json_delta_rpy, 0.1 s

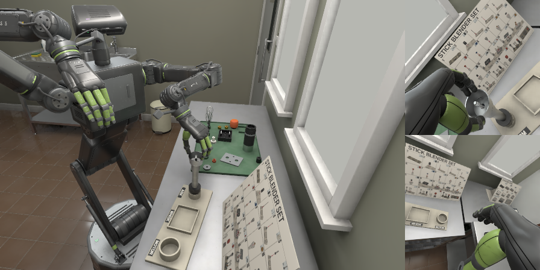R 388 -245 443, 0 0 -100, 100 0 0, 96, tips 15 -12 123, 21 106 124, 4 106 125, -13 107 122, -28 104 102. L 499 30 223, 5 0 -100, -99 -16 -5, 45, tips 15 -17 124, 24 -77 125, 6 -77 124, -10 -40 62, -21 -39 56. Base. Camera 953 -516 721, -53 68 -51, 78 63 3

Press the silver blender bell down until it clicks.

{"left": {"position": {"x": -0.4, "y": 0.6, "z": -1.5}, "grip": 0.32}}
